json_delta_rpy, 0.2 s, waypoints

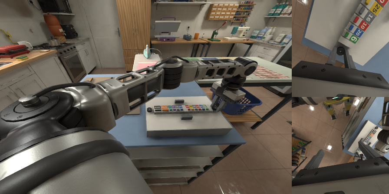R 279 -42 443, 0 0 -100, 0 100 0, 110. L 596 87 76, 0 0 -100, 39 92 0, 24. Base. Head 48 39. Camera 97 64 426, 52 58 -63, 74 -67 0

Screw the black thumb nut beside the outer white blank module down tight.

{"right": {"position": {"x": -0.5, "y": 0.0, "z": 0.2}}, "left": {"position": {"x": -0.6, "y": -2.2, "z": 1.0}, "rotation": {"roll": 0.0, "pitch": 0.0, "yaw": -29.0}, "grip": 0.19}, "base": {"forward": -0.1, "left": 0.0, "turn_left": 0.0}, "head": {"pan": 0.0, "tilt": -0.1}}
